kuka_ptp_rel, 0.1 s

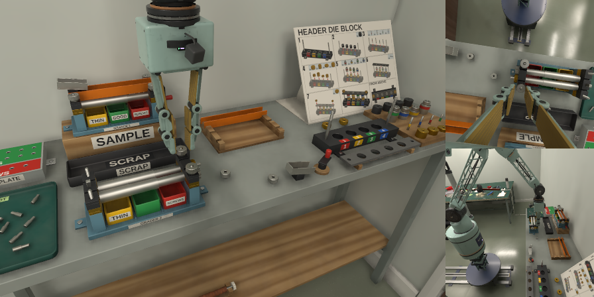R joints -5 38 106 1 37 4, 773 61 123, -1 1 -100, -1 100 1, 29. Torso joints 148. Base. Camera 236 219 472, 75 -36 -56, -42 -91 3

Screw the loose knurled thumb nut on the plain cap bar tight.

PTP_REL {A1 -0.36, A2 0.01, A3 0.10, A4 0.03, A5 -0.04, A6 0.33}
GRIP(27.9)
